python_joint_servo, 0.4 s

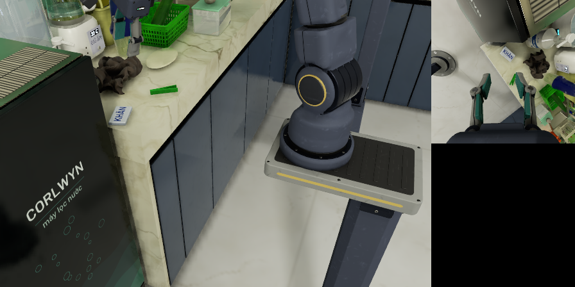R joints 26 15 19 106 -11 39 -64, 561 -83 1093, 35 -8 -93, 83 -44 35, 50. Camera 66 569 1440, 31 -71 -63, -92 -39 -1
arm.servo_j([0.457, 0.266, 0.336, 1.857, -0.187, 0.677, -1.120])
arm.gripper.move(0.050)

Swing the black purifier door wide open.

arm.servo_j([0.425, 0.339, 0.404, 1.804, -0.247, 0.581, -1.295])
